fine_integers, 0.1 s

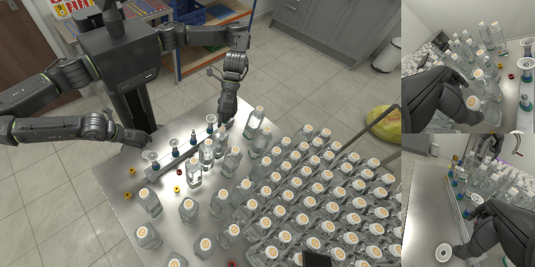R 366 -138 157, -19 20 -96, 67 74 2, 37, tips 13 5 104, 13 73 105, 5 37 62, -8 34 55, -18 33 50. L 523 121 250, -9 -11 -99, -75 66 0, 36, tips 13 -6 104, 12 -73 105, 5 -37 63, -8 -34 55, -18 -32 50. Base. Camera 831 -242 823, -43 38 -82, 64 77 3
36553,-13753,15691,-10293,-26921,-1750,3746,1296,499,10414,1279,7348,10536,500,3661,6217,-798,3420,5536,-1788,3297,5018,52293,12099,24970,12373,-27478,891,3614,1270,-599,10411,1224,-7288,10488,472,-3657,6258,-803,-3404,5532,-1772,-3231,4983,0,0,0

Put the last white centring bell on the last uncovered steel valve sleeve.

35186,-14562,9417,-8055,-28148,-971,3731,1292,507,10416,1334,7408,10531,555,3655,6253,-799,3422,5554,-1778,3305,5040,52323,12109,24949,12377,-27474,877,3651,1269,-509,10480,1227,-7307,10488,470,-3658,6269,-886,-3402,5568,-1726,-3237,4920,0,-14,-4
